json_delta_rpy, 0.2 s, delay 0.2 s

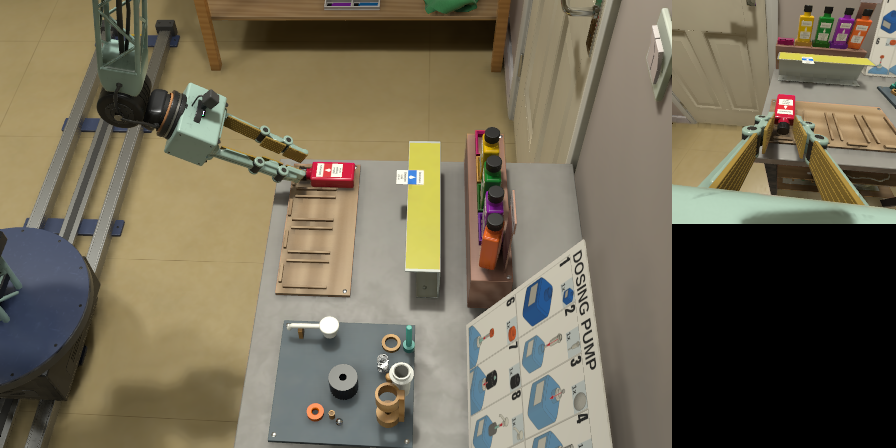R 838 20 48, 84 3 -54, -1 -100 -7, 38. Camera 1080 -990 1204, -10 60 -80, 99 8 -6

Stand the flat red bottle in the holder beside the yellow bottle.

{"arm": {"position": {"x": 2.5, "y": 0.3, "z": -4.1}, "grip": 0.12}}
